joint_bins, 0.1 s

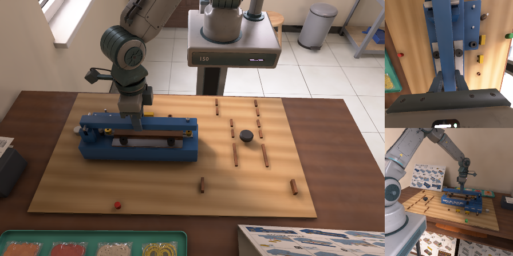R joints 5 41 -33 96 27 51 42, 539 -256 132, 0 0 -100, -100 1 0, 30. Torso joints 530. Base. Camera 978 -126 646, -63 2 -77, 0 100 3

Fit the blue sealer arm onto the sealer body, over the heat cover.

128 128 128 129 128 127 127 43 128 128 128 128
